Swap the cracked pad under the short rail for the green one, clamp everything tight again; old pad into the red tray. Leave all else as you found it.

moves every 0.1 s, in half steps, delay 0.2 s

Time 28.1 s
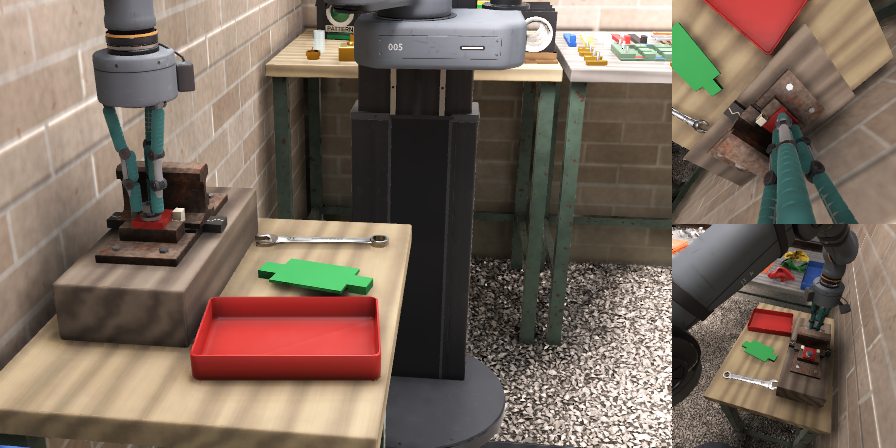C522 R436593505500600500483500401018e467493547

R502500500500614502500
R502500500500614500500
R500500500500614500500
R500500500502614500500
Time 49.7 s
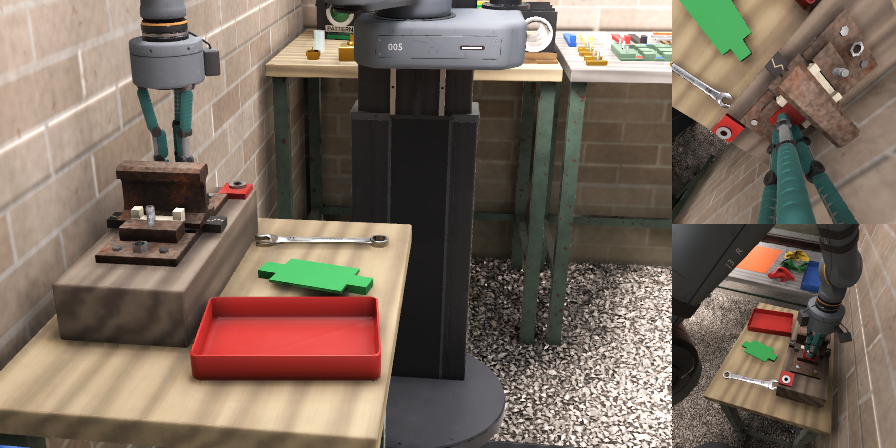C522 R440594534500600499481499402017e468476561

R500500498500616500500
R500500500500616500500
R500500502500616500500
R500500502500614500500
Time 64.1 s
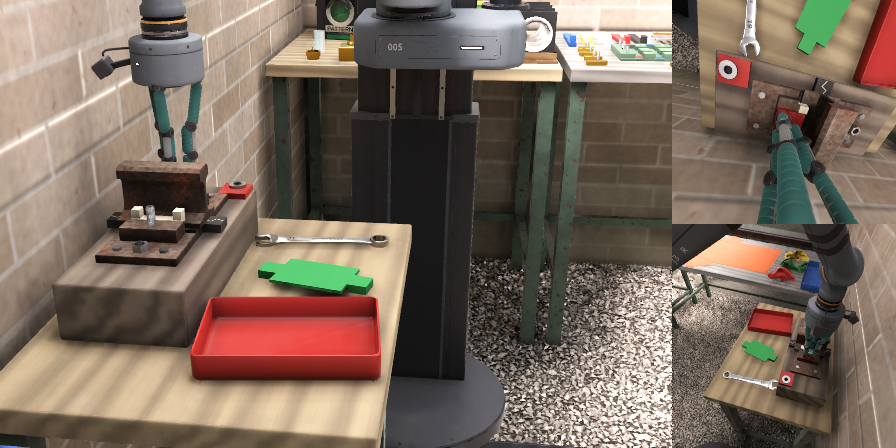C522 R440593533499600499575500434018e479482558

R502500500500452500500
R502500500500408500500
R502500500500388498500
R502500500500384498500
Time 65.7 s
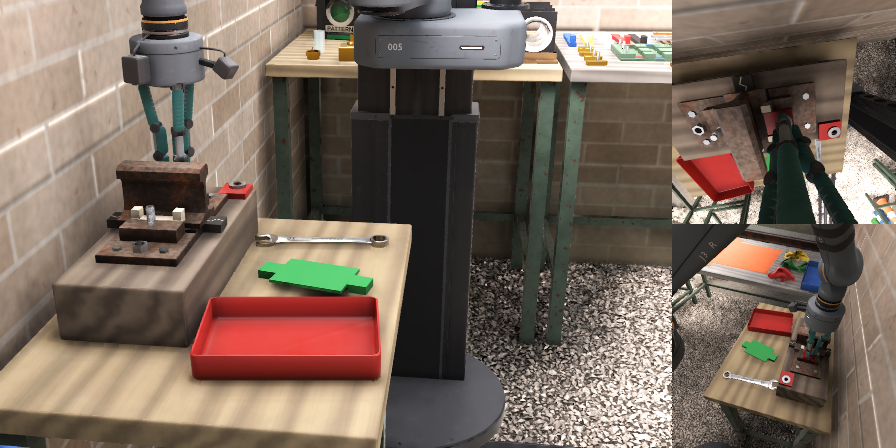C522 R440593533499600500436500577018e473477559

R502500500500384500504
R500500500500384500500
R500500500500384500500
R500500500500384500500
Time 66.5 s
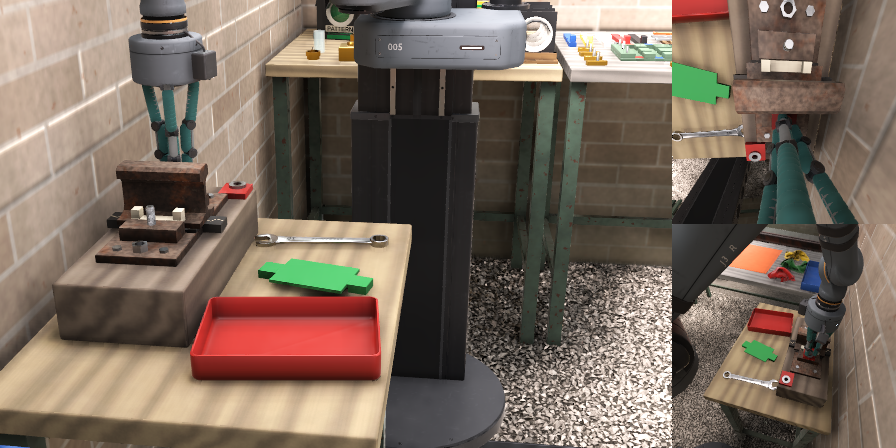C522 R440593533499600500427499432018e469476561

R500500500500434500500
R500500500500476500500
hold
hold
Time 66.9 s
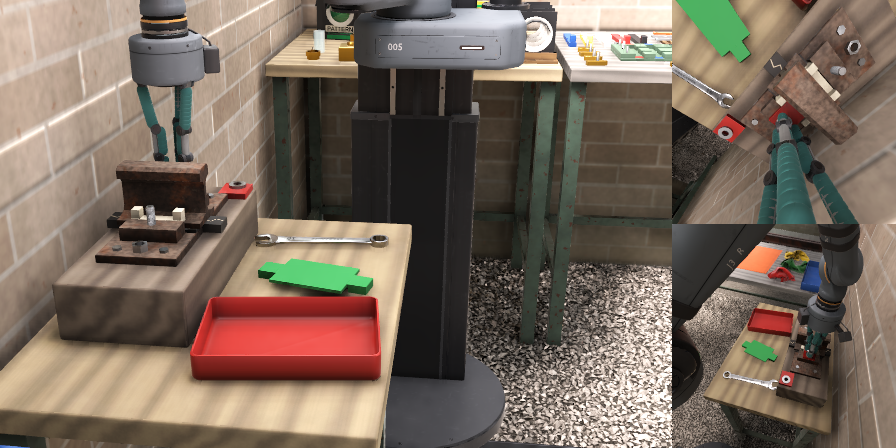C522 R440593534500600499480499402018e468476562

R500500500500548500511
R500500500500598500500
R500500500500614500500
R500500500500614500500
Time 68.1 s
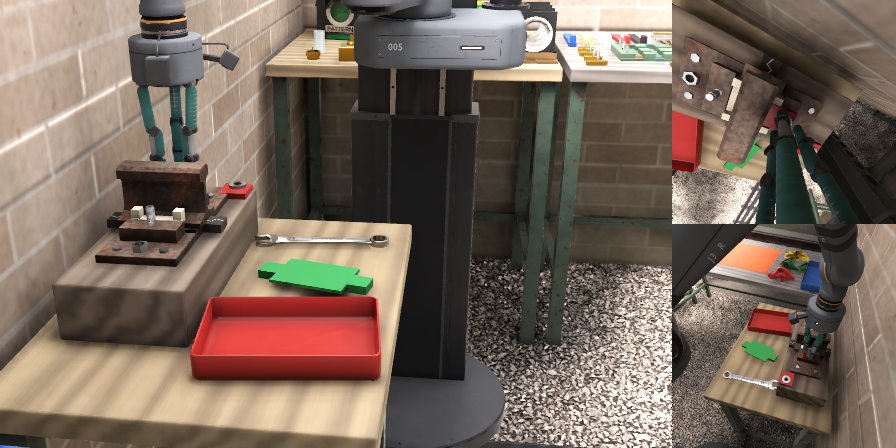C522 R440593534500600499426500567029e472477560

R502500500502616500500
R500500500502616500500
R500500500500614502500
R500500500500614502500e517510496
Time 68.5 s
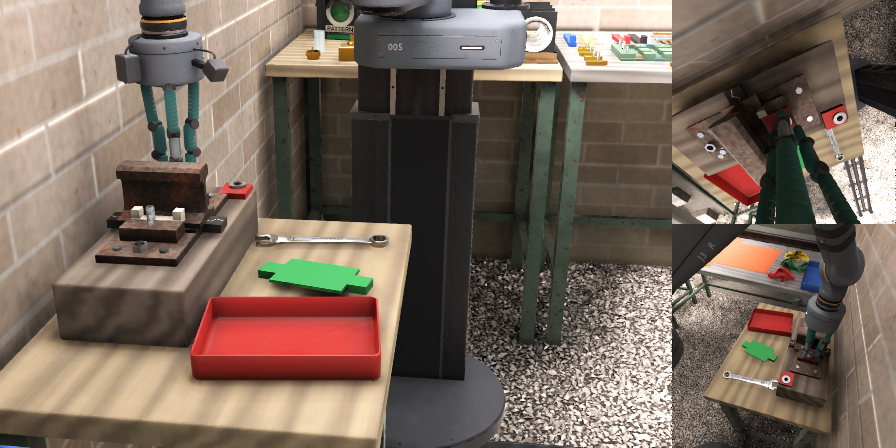C522 R440593534500600500504500600029e474478559

R500500500500614500500
R500500500500614500500
R498500500502614502500
R500500500502614500500
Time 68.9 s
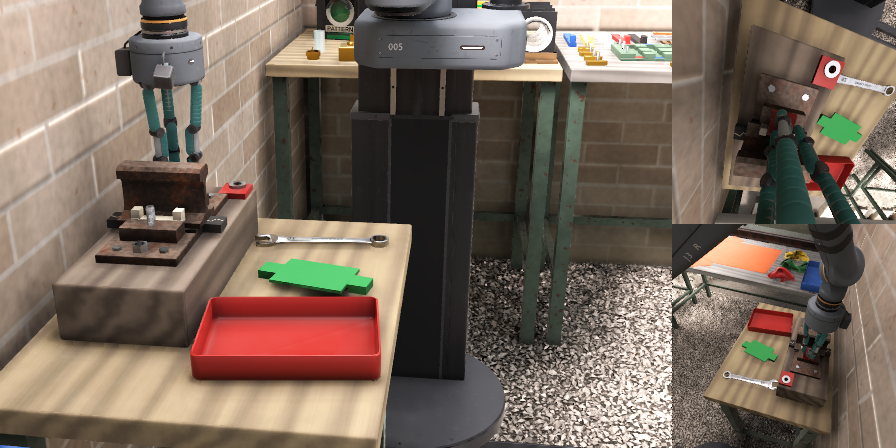C522 R440593534500600499571500570029e476480559

R502500498500614500500
R500500500500614502500
R500500500500614502500
R500500500500606500483
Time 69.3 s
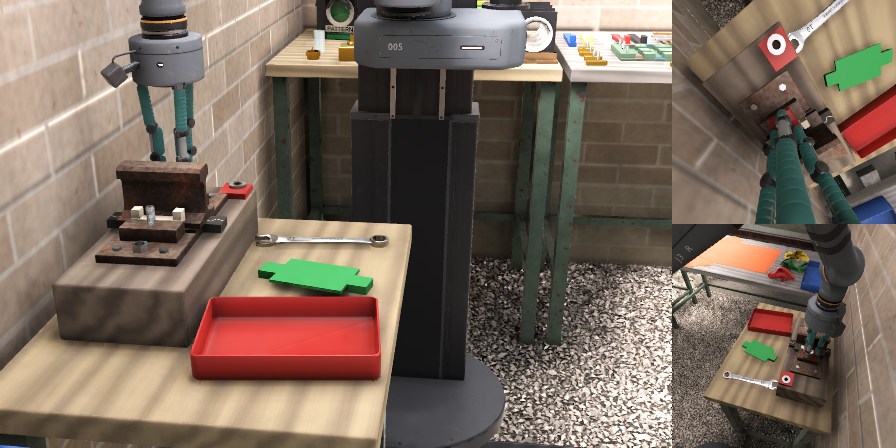C522 R440593533500600499599500490029e478481558

R500500500500564500500
R500500500500522500500
R500500500500504500500
hold
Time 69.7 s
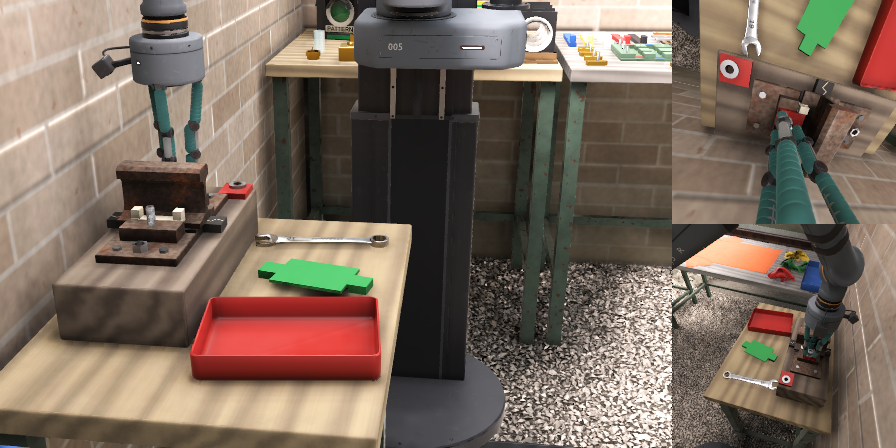C522 R440593534500600499575500434022e479483558

hold
R502500502502490500500
R502500500502450500500
R502500500500408498492
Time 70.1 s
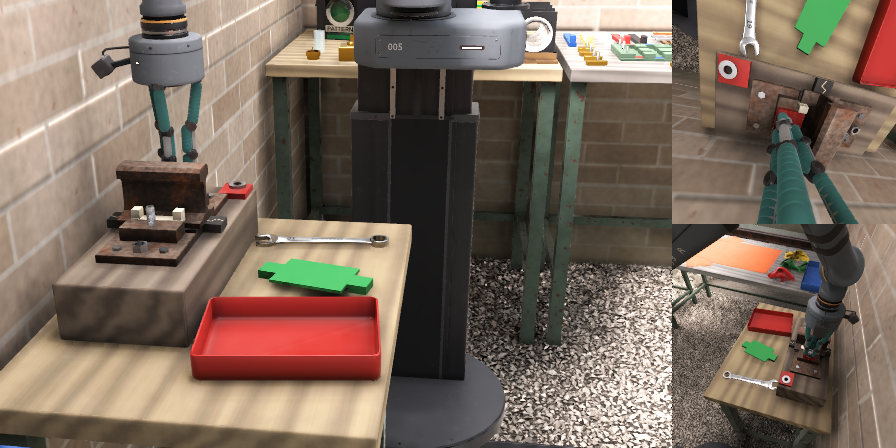C522 R440593533499600500577500436018e480483558

R502500500500386498500
R502500500500384500500
R502500500500386500500
R502500500500384498500
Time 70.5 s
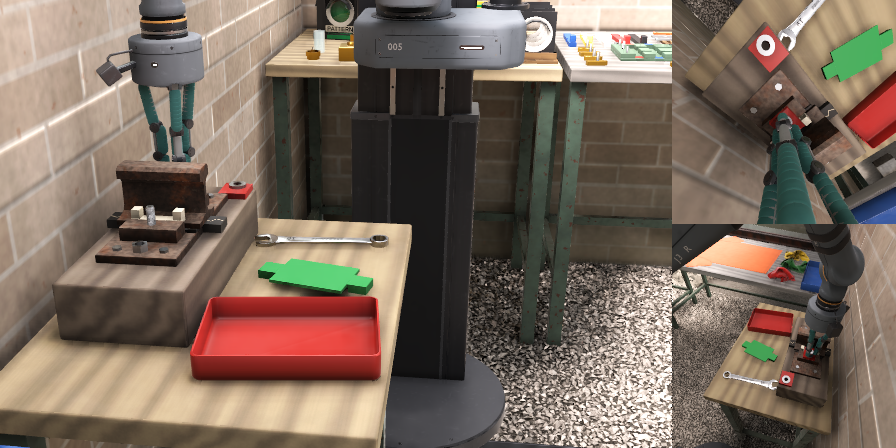C522 R440593533499600500600501508018e478481558

R502500500500386498500
R502500500500386500500
R502500500500386500500
R502500500500384498500
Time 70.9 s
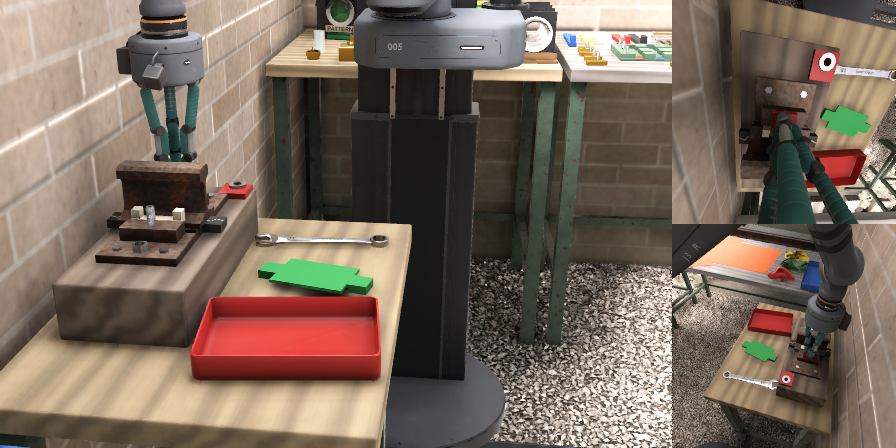C522 R440593533499600500566501575018e476480558

R502500500500384498500
R502500500500386498500
R502500500500384500500
R502500500500384500500
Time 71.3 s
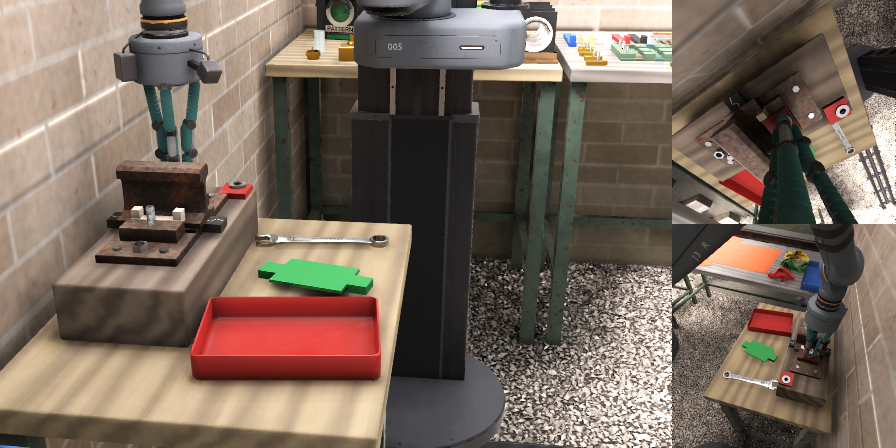C522 R440593533499600499485501599018e475478559

R502500500502384498500
R500500500502384498500
R500500500500386500504
R502500500500386500500
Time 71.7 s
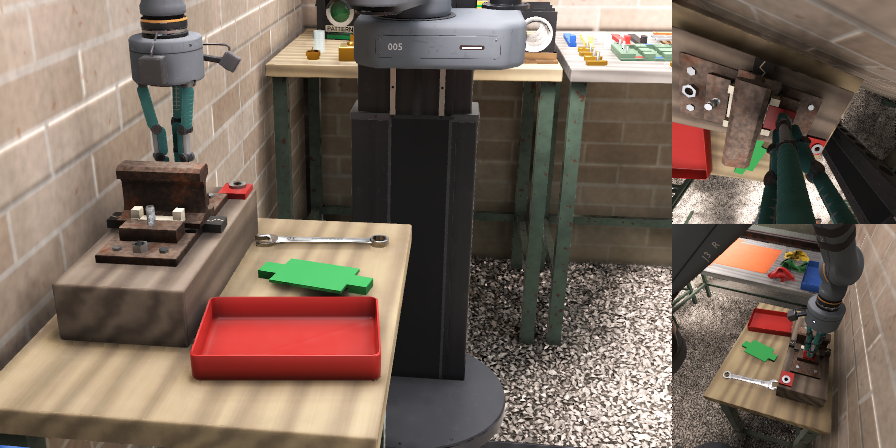C522 R440593533500600500414500551018e473477559

R500500500500384500500
R500500500500384498500
R500500500500384500500
R500500500500384500500
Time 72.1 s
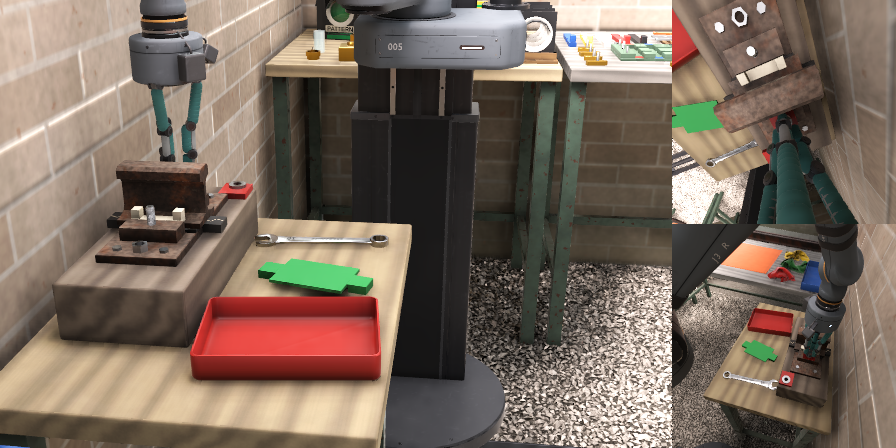C522 R440593534500600499410500456018e470476561

R500500500500384500500
R500498500500392500500
R500496500500434500500
R500492500
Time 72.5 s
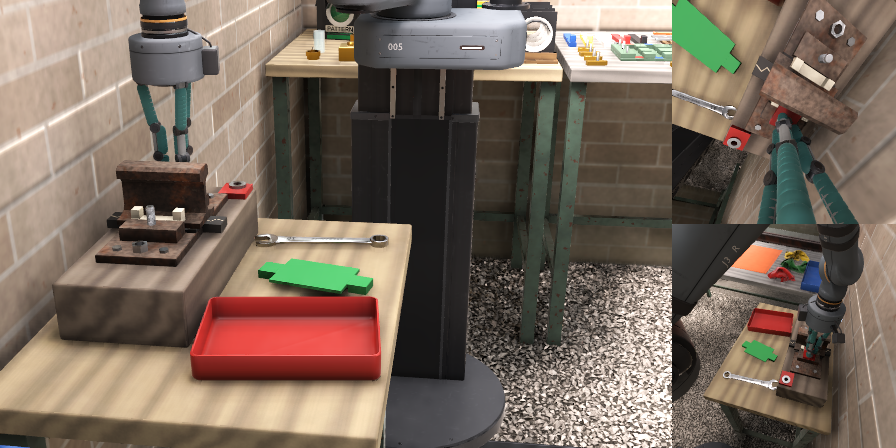C522 R440593534500600499474499403018e469475562

hold
R500498500500500500500
hold
hold
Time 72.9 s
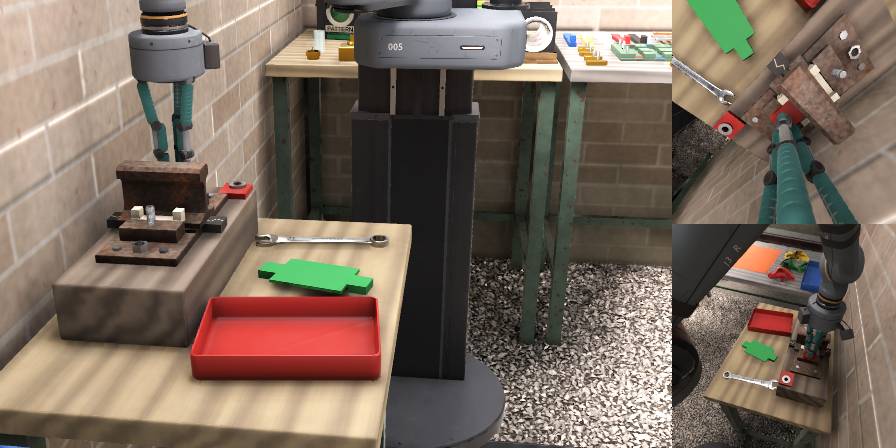C522 R440592534500600500484499401018e469475562

R500490502500510500500
R499482504500520500500
R501484506500530500500
R503494508500542500500
R503500510500556500500
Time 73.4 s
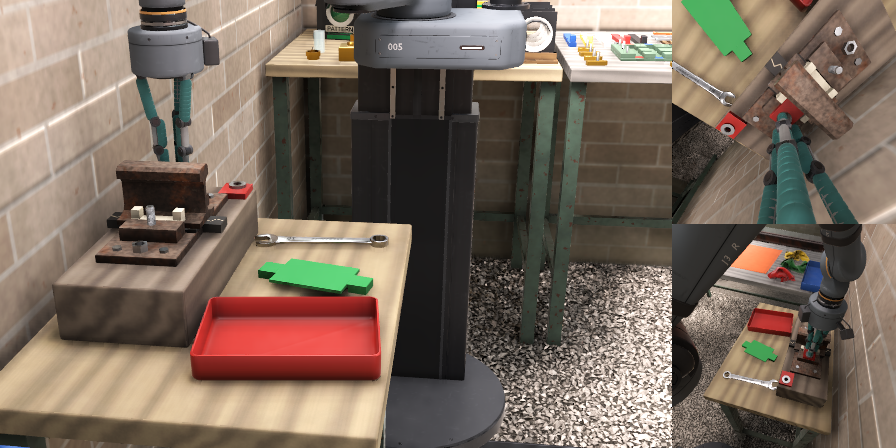C522 R440590534500600499477499403018e469474563

R502502512500568500500
R502502514502576500500
R502502516502580500500
R502504516500582500500
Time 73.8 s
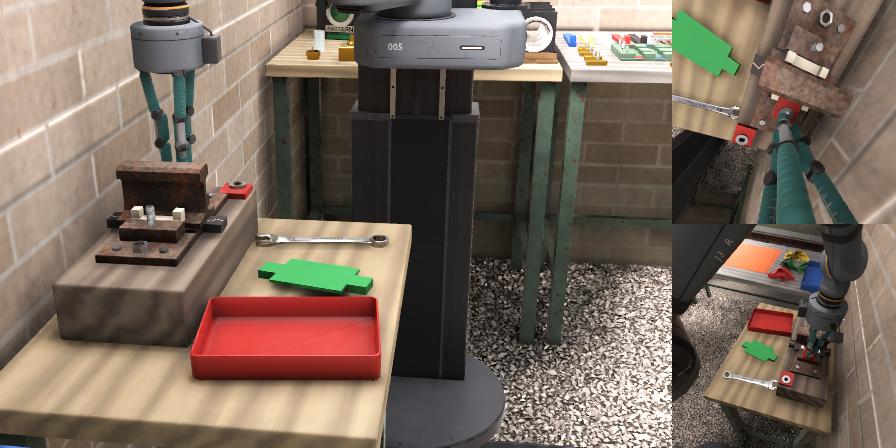C522 R440589536500600499440499420018e471472564

R502504516500584500500
R502504516500584500500
R502504514500580500500
R502506514500576500500
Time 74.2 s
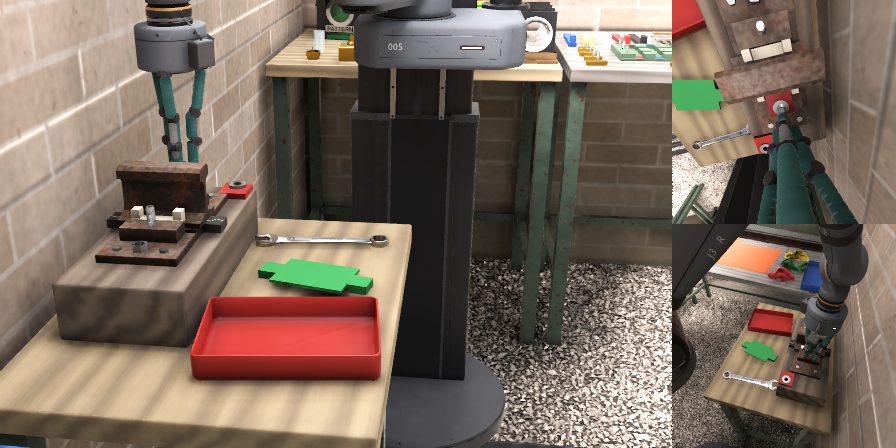C522 R441590540500600500402500478018e472472565

R502508512500568500500
R503508510500558500500
R503508508500546500500
R501510508502538500500
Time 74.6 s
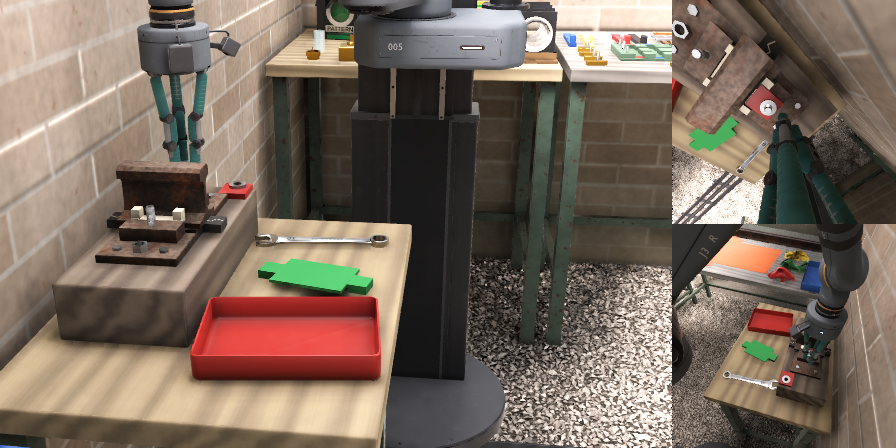C522 R441592543500600499405500532018e472472565

R501516506502534500500
R499528504500524500500
R500538502500514500500
R500536500500506502500
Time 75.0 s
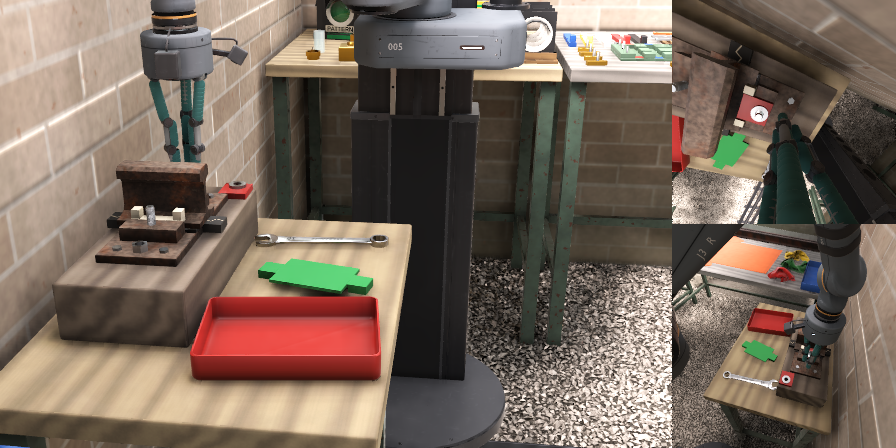C522 R441595545500600500418500558018e470475564

R500526500500502502500
R502518500
R500514500
hold
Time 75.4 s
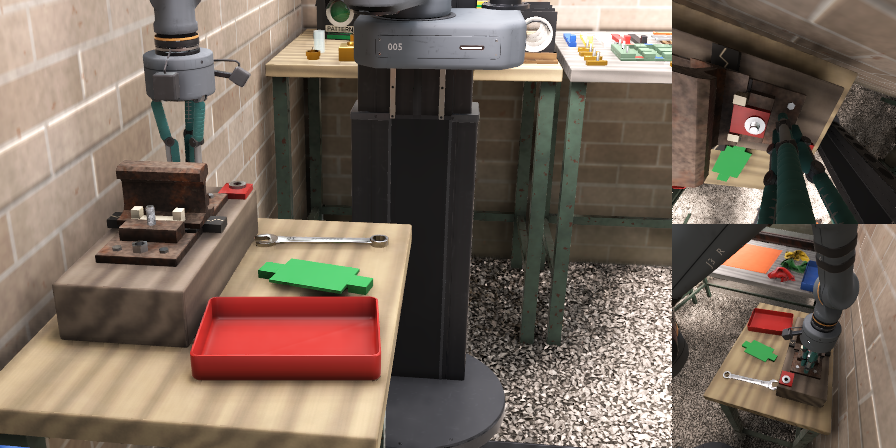C522 R441601545500600500421500561018e468478563

R500502500498500500512
hold
hold
hold
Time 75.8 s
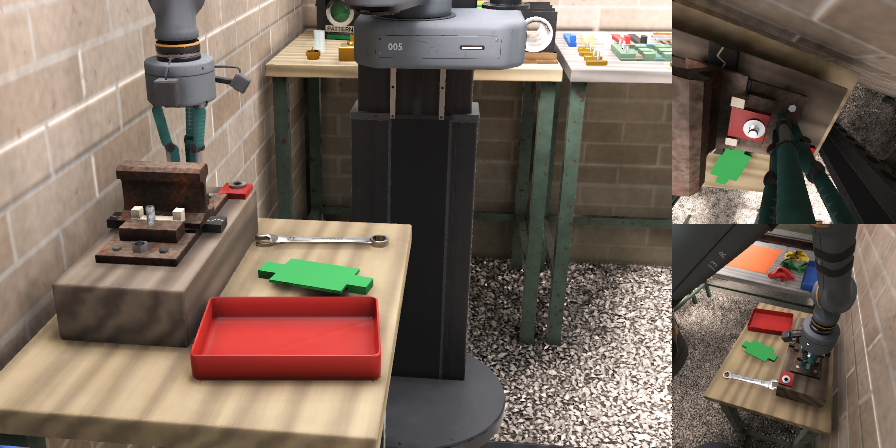C522 R442603545500600499421500562019e468479563

hold
hold
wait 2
R500482500500500500532
R498462498
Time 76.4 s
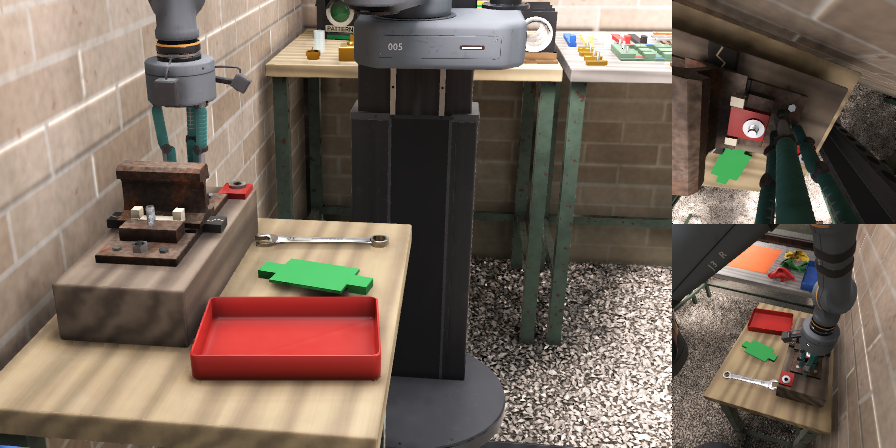C522 R442603545500600499421500562030e467479563

R499458492
R498464484
R496480469
R495496463
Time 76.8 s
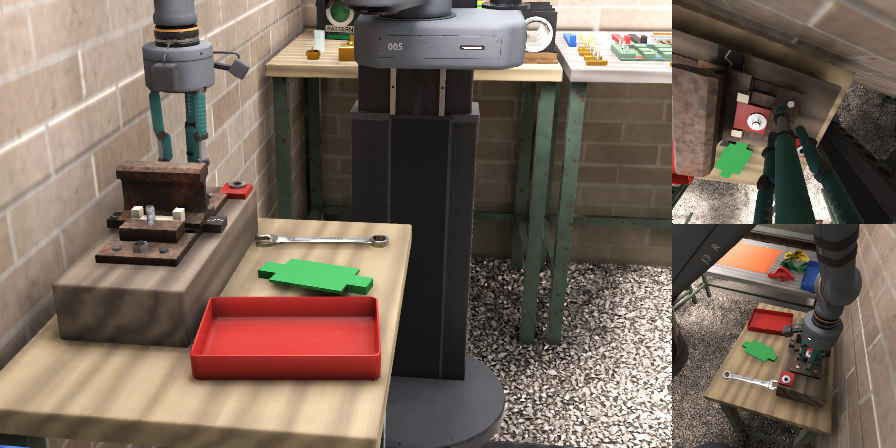C522 R441597544499600499421500562042e470475564

R496508471
R498516484
R497518494500500500500
R498518498
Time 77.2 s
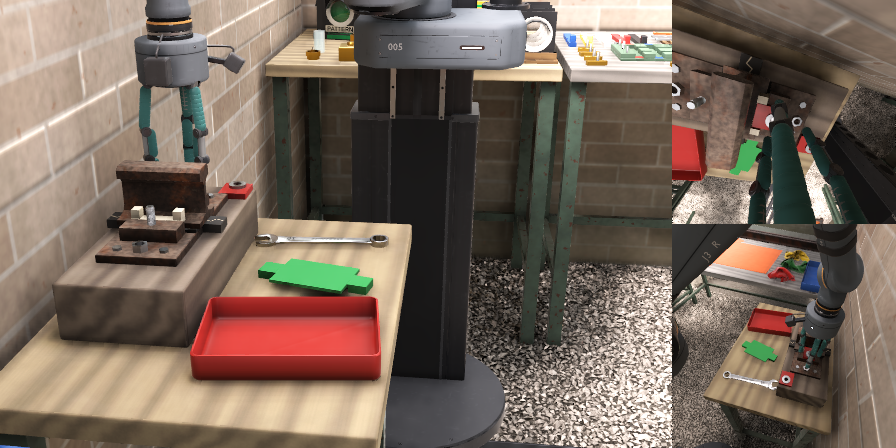C522 R441595538500600500421500561062e471476561

R500512500
hold
hold
hold
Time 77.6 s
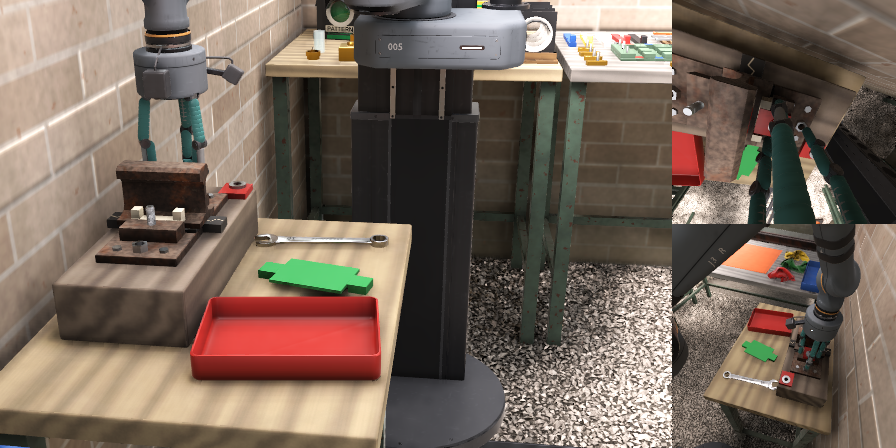C522 R440599537500600500421500561062e470479560

R500500500500500500482
hold
hold
hold
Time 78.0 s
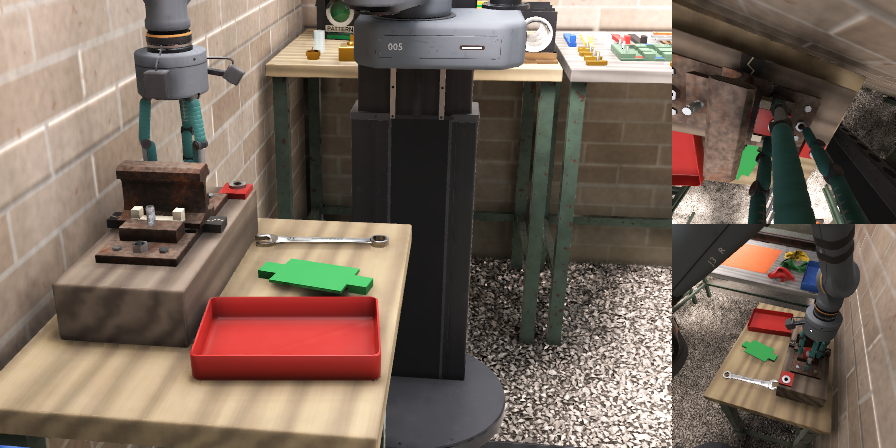C522 R440598537500600500421500561060e470479560

hold
hold
hold
R500500500500500500490
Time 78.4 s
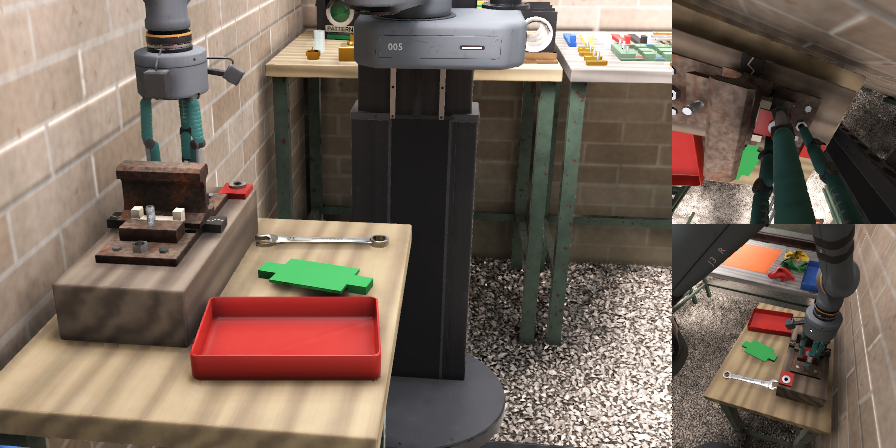C522 R440598537500600500421500561052e470479560

hold
hold
hold
hold
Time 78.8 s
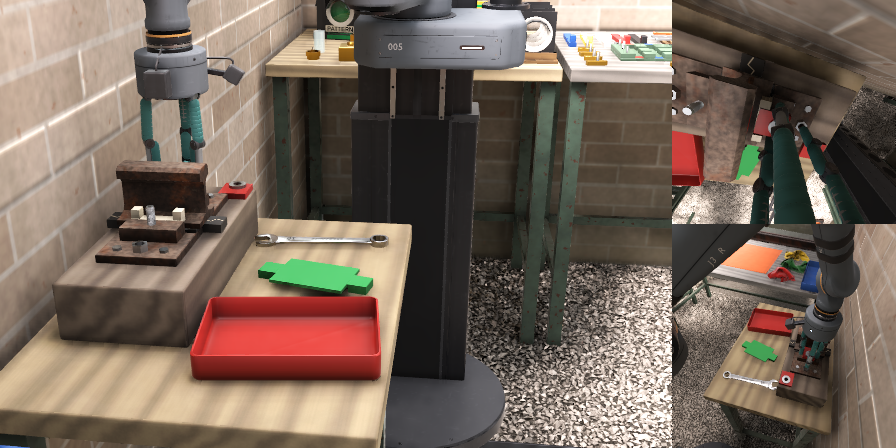C522 R440598537500600500421500561051e470479560

R500482500
R500464500
R500452502
R501454508
R502474533
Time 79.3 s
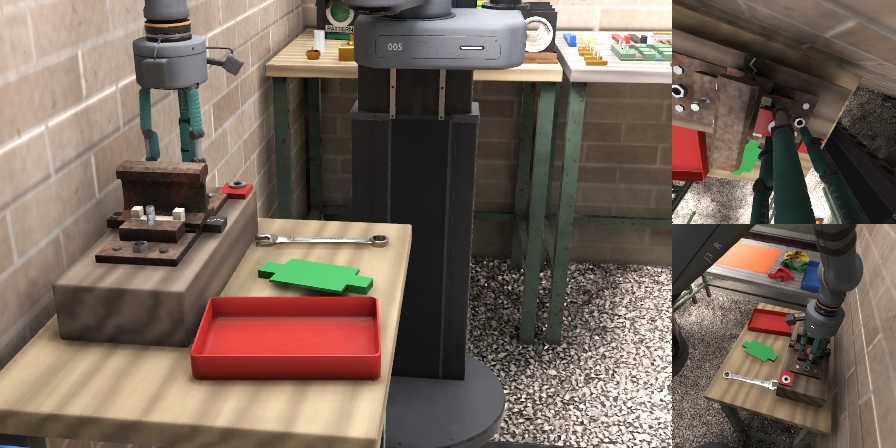C522 R440592537500600500421500561051e472475562

R502498561
R501512579
R503518583
R505528579
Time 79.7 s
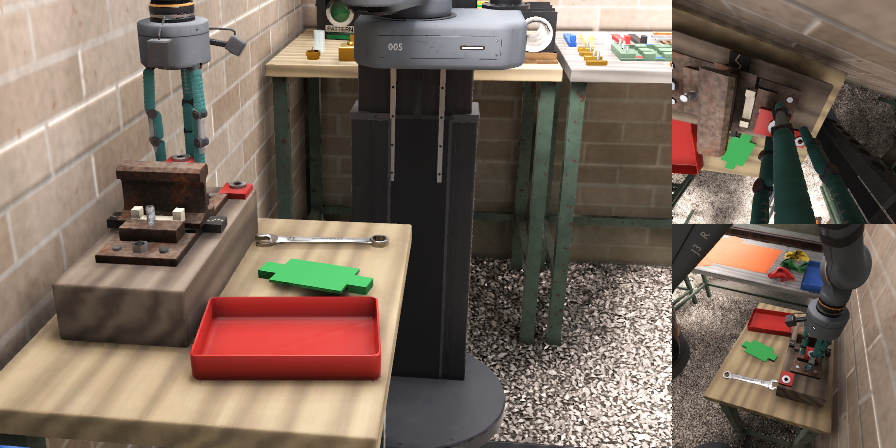C522 R441590546500600499421500561051e473471566

R504536571
R502546545
R501552520
R501542504
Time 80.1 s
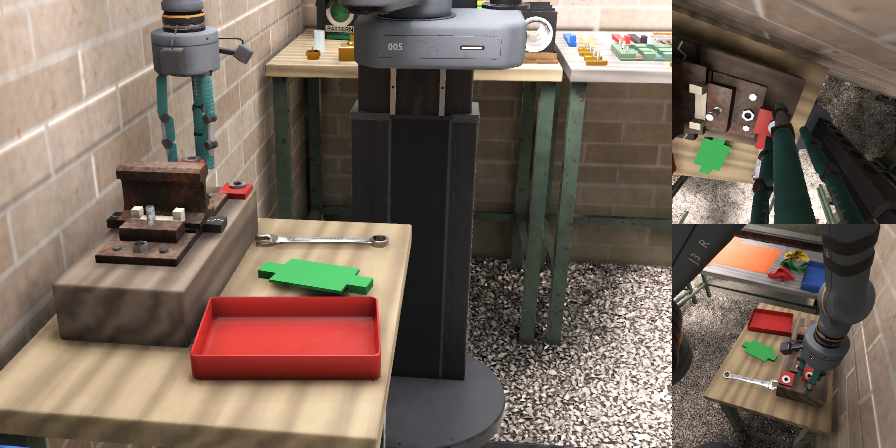C522 R441598563500600499421500561051e466472575

R500526500
R502516500
R500512500
hold
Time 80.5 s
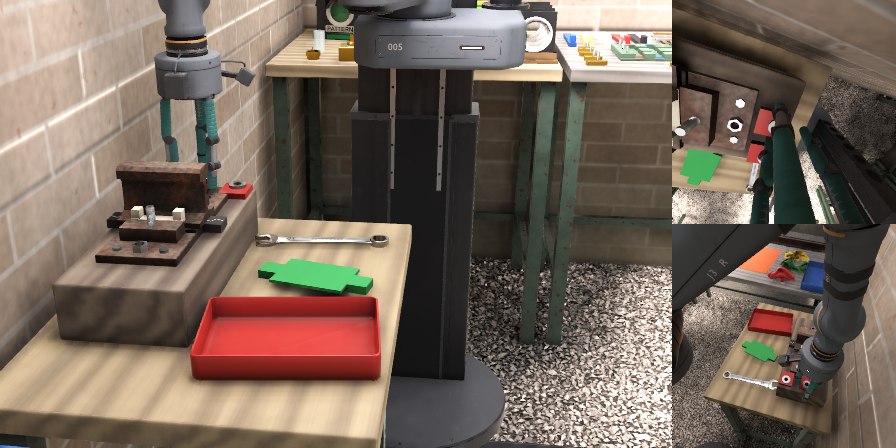C522 R441605564500600500421500561051e462477573

R498504500500500500510
hold
hold
hold
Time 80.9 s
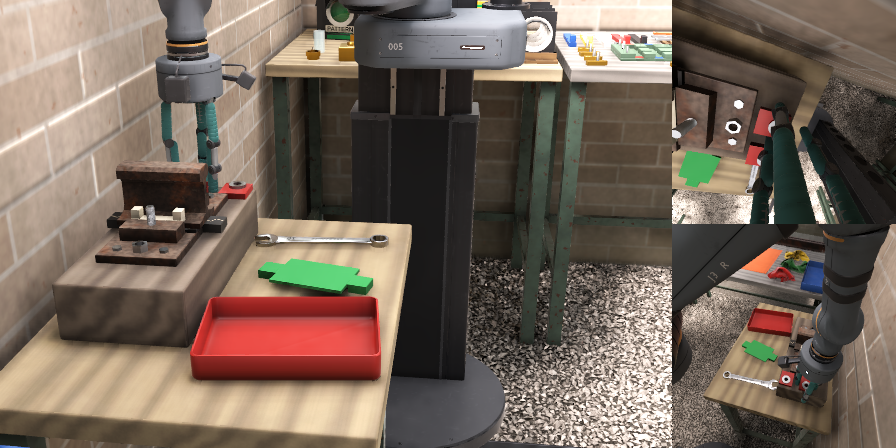C522 R441606564500600500421500561054e462478573

R500502498
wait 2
R500482498
R501460496
R500440484
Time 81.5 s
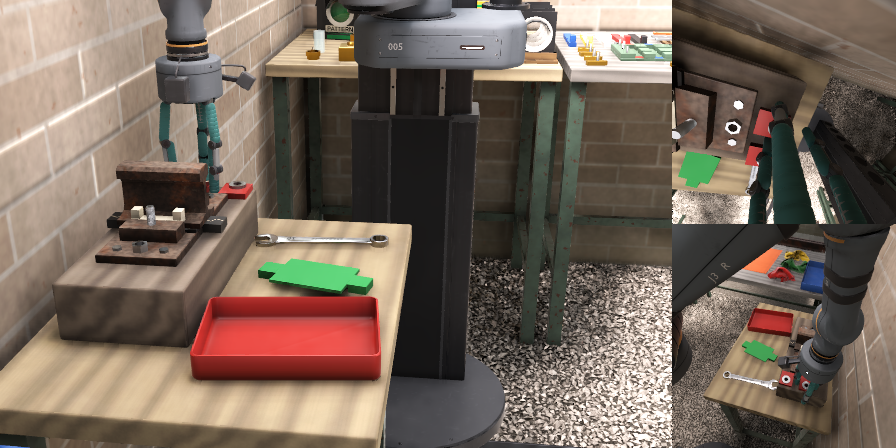C522 R441606564500600500421500561061e461478573

R498432467500500500514
R494434439
R492438414
R491442402
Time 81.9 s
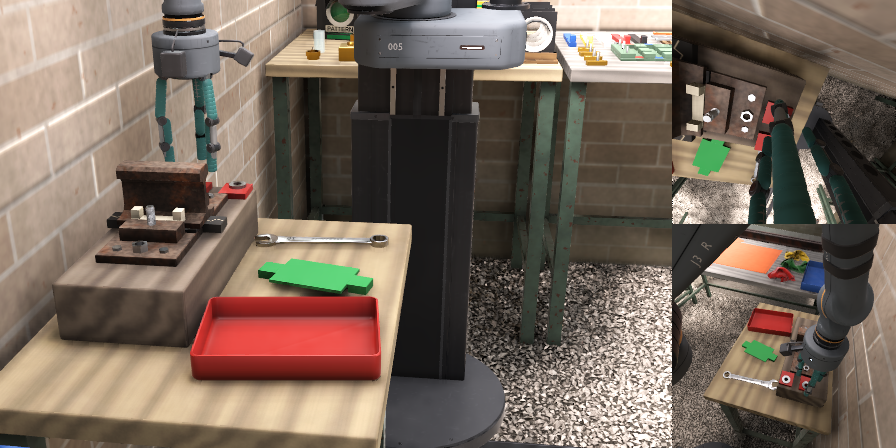C522 R441593559499600499421500562066e471469573

R491446402
R490456398
R490468398
R492480408
